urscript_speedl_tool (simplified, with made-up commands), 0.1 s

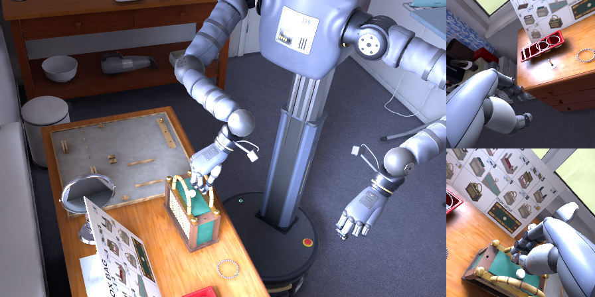R 36 969 911, 0 100 0, -87 0 -49, 0, tips 16 44 124, 24 53 125, 6 52 125, -10 43 56, -22 42 51. L 410 930 757, 0 100 0, 73 0 68, 21, tips 15 -29 125, 24 -65 125, 6 -65 125, -10 -40 66, -21 -39 59. Base. Camera 1202, 6 67 74, 100 -9 0

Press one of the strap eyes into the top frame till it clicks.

right: speedl(in_tool([0.074, 0.018, 0.175, -0.01, -0.03, -0.03]), a=5)
right: rq_move(255)
right: set_thumb([0.000, 0.000, 0.000])
right: set_index([0.000, 0.000, 0.000])
right: set_middle([0.000, 0.000, 0.000])
right: set_ring([0.000, 0.000, 0.000])
right: set_little([0.000, 0.000, 0.000])
left: speedl(in_tool([0.000, 0.000, 0.000, 0.00, 0.00, 0.00]), a=5)
left: rq_move(199)
left: set_thumb([0.000, 0.000, 0.000])
left: set_index([0.000, 0.000, 0.000])
left: set_middle([0.000, 0.000, 0.000])
left: set_ring([0.000, 0.000, 0.000])
left: set_little([0.000, 0.000, 0.000])
set_base([0.000, 0.000, 0.00])
